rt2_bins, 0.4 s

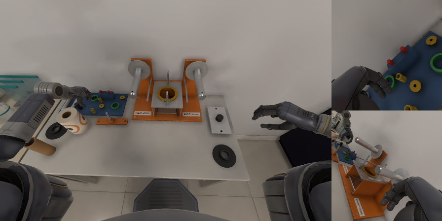R 348 -361 262, 31 35 -88, 59 66 47, 30, tips 14 25 124, 23 70 125, 6 69 126, -10 40 66, -22 39 60. L 565 461 114, 0 13 -99, -100 4 0, 38, tips 15 -20 125, 24 -73 126, 6 -73 126, -10 -40 66, -21 -39 60. Base. Head 0 54. Camera 105 1 671, 58 0 -81, 0 -100 0

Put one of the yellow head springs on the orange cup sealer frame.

0 128 128 128 128 128 128 176 128 128 128 128 128 128 128 128 128 128 128 128 128 128 128 127 131 107 129 127 130 154 128 128 128 128 128 128 128 128 128 128 128 128 128 128 128 128 128 128 128 128
